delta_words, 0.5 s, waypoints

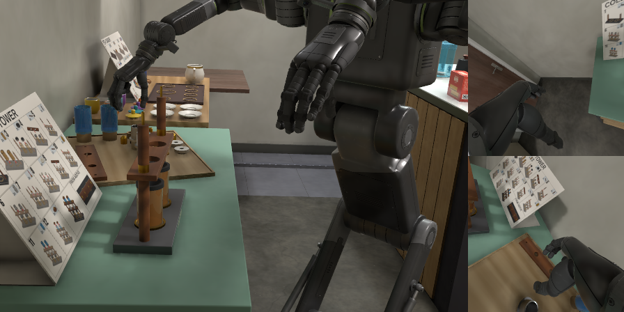R -281 338 1444, 0 100 -1, -78 0 -63, 61, tips 15 9 124, 24 85 125, 6 85 125, -10 40 66, -21 39 60. L 121 182 755, 0 100 0, 69 0 72, 96, tips 15 12 123, 21 -106 124, 4 -106 125, -13 -107 122, -28 -104 102. Base. Camera 528, 1 31 95, 100 -4 0

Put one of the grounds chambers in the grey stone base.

R right 21 down 78 away 91 ccw 4 open 1t500500500i500500500r500500500l501500499 L down 1 tipaway 0 B500500500
